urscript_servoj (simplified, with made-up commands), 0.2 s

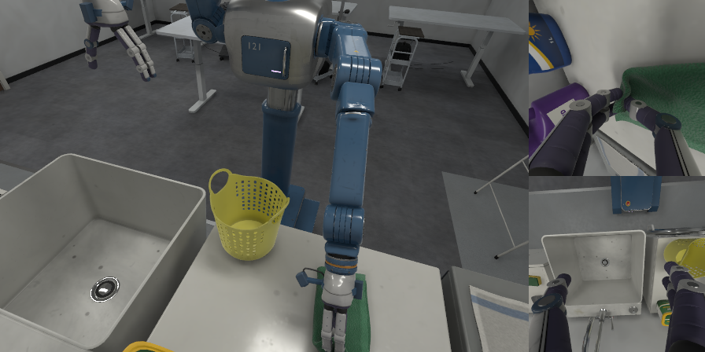R joints 161 0 84 0 -76 -90, 547 -225 392, 0 0 -100, 0 100 0, 126, tips 0 -75 146, 12 74 147, -12 74 147. L joints 98 10 44 -17 -14 -2, 824 361 45, 61 16 -77, -79 17 -59, 0, tips 0 15 145, 12 0 147, -12 -1 147. Torso joints 774. Camera 1067 277 650, -72 -21 -66, -31 95 4
right: servoj([2.8102, 0.0004, 1.4744, -0.0003, -1.3194, -1.5708])
right: rq_move(0)
right: set_thumb([0.000, -0.075, 0.146])
right: set_index([0.012, 0.074, 0.147])
right: set_middle([-0.012, 0.074, 0.147])
left: servoj([1.7150, 0.1739, 0.7729, -0.2910, -0.2454, -0.0396])
left: rq_move(255)
left: set_thumb([0.000, 0.015, 0.145])
left: set_index([0.012, 0.000, 0.147])
left: set_middle([-0.012, -0.001, 0.147])
set_torso([0.774])

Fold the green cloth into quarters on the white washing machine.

left: servoj([1.7218, 0.1750, 0.7870, -0.2947, -0.2368, -0.0389])
left: set_thumb([0.000, 0.001, 0.140])
left: set_index([0.012, 0.010, 0.141])
left: set_middle([-0.012, 0.010, 0.142])
